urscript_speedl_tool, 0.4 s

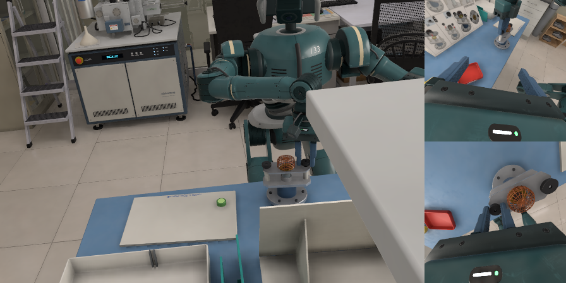R 187 602 942, 1 100 1, -95 0 30, 24. L 466 514 1040, -81 46 -37, -39 4 92, 110. Camera 719, -5 48 87, 99 10 0

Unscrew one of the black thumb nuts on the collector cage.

speedl(in_tool([0.001, 0.000, 0.000, -0.01, -0.01, -2.16]), a=5) # right
rq_move(209) # right
speedl(in_tool([0.000, 0.000, 0.000, 0.00, 0.00, 0.00]), a=5) # left
rq_move(0) # left
